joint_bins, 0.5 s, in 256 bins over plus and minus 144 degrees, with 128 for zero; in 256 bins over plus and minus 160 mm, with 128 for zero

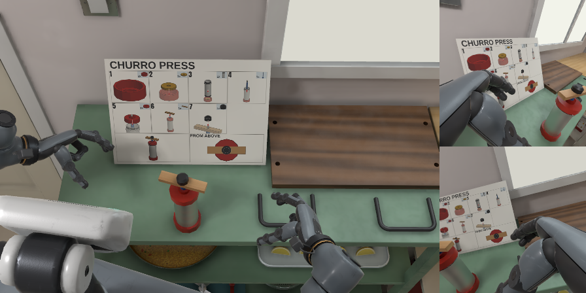R joints -14 73 -32 131 14 -13 97, 437 -157 201, 7 76 -65, 100 -9 0, 92, tips 17 -7 124, 29 101 125, 6 101 125, -13 40 66. L joints 1 102 -30 121 165 -17 -30, 438 262 220, -5 -72 -69, -100 9 -2, 88, tips 17 6 123, 28 -99 125, 6 -99 125, -13 -40 67. Torso joints 780. Base. Camera -59 -193 1223, 52 17 -84, 31 -95 0

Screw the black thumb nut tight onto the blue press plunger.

128 128 128 128 128 128 128 244 128 128 128 128 128 128 128 128 128 128 128 128 110 124 143 128 128 134 131 234 128 128 128 128 128 128 128 128 128 128 128 128 128 128 128 128
